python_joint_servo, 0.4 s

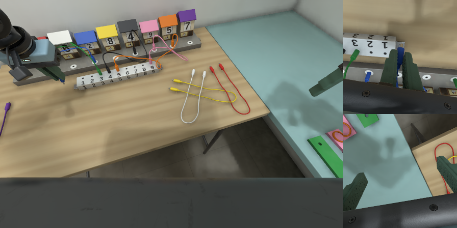R joints 115 78 -62 120 96 -104 38, 428 -391 185, 8 1 -100, -7 100 1, 110. L joints 147 62 -117 106 88 -74 53, 546 361 105, 21 4 -98, -16 99 1, 10. Torso joints 300. Base. Head 0 60. Camera 213 0 443, 50 0 -87, 0 -100 0
right.servo_j([2.007, 1.353, -1.076, 2.095, 1.673, -1.821, 0.671])
right.gripper.move(0.110)
left.servo_j([2.557, 1.075, -2.034, 1.857, 1.538, -1.284, 0.923])
left.gripper.move(0.010)
torso.move(0.300)
base.move(0.000, 0.000, 0.000)
head.move(0.001, 1.052)

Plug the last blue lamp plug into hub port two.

right.servo_j([2.007, 1.353, -1.077, 2.094, 1.672, -1.820, 0.670])
left.servo_j([2.549, 1.008, -2.063, 1.973, 1.198, -1.181, 1.303])
left.gripper.move(0.000)
head.move(-0.002, 1.051)
